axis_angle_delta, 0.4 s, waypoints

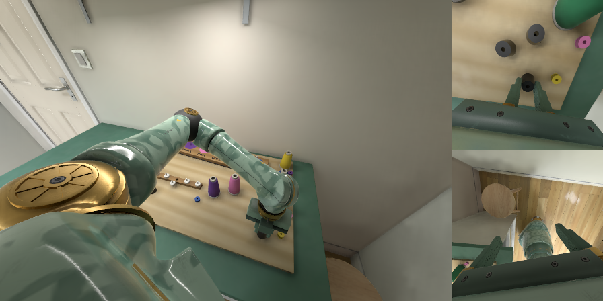R 388 -326 220, -1 0 -100, -65 -76 1, 110. L 374 154 40, 0 0 -100, 43 -90 -1, 25. Base. Head 48 39. Camera 139 64 545, 52 58 -63, 74 -67 0

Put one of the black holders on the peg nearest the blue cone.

right position: 0.0 0.0 0.0
left position: 1.4 1.3 4.5; rotation: -0.53 -0.83 0.15 0.1; gripper: 0.0
base: 0.0 0.0 0.0
head: -0.1 0.0
